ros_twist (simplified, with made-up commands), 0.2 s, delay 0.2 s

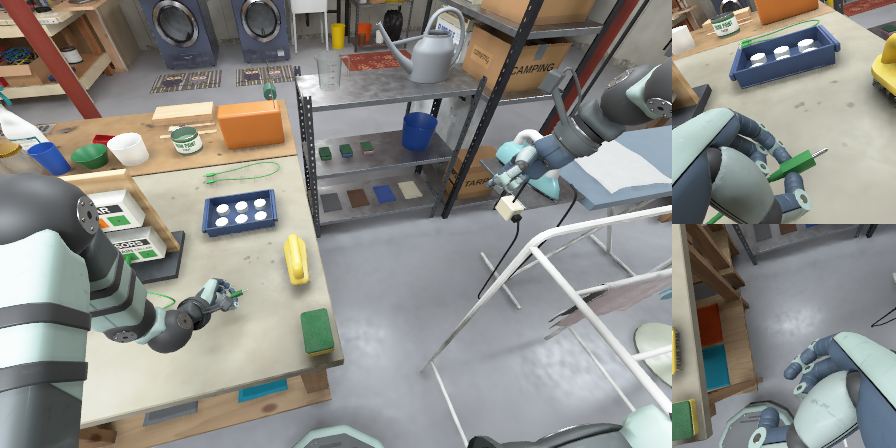R 462 -333 350, -19 80 -57, 59 -37 -72, 20, tips 14 17 91, 14 62 92, 5 37 62, -8 34 55. L 480 183 48, 20 -50 -84, -93 -37 0, 3, tips 14 -27 91, 16 -47 92, 5 -37 53, -8 -36 47. Base. Head -8 49. Camera 133 -13 676, 65 -10 -75, -15 -99 0

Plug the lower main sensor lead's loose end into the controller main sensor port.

right_twist: {linear: {x: 0.000, y: 0.000, z: 0.000}, angular: {x: 0.00, y: 0.00, z: 0.00}}
right_gripper: {position: 0.020}
right_thumb: {thumb_x: 0.000, thumb_y: 0.000, thumb_z: 0.000}
right_index: {index_x: 0.000, index_y: 0.000, index_z: 0.000}
right_middle: {middle_x: 0.000, middle_y: 0.000, middle_z: 0.000}
right_ring: {ring_x: 0.000, ring_y: 0.000, ring_z: 0.000}
left_twist: {linear: {x: -0.003, y: 0.169, z: 0.089}, angular: {x: 0.20, y: -0.06, z: 0.58}}
left_gripper: {position: 0.000}
left_thumb: {thumb_x: 0.000, thumb_y: 0.000, thumb_z: 0.000}
left_index: {index_x: 0.000, index_y: 0.000, index_z: 0.000}
left_middle: {middle_x: 0.000, middle_y: 0.000, middle_z: 0.000}
left_ring: {ring_x: 0.000, ring_y: 0.000, ring_z: 0.000}
cmd_vel: {linear: {x: 0.000, y: 0.000}, angular: {z: 0.00}}
head: {pan: 0.00, tilt: 0.00}
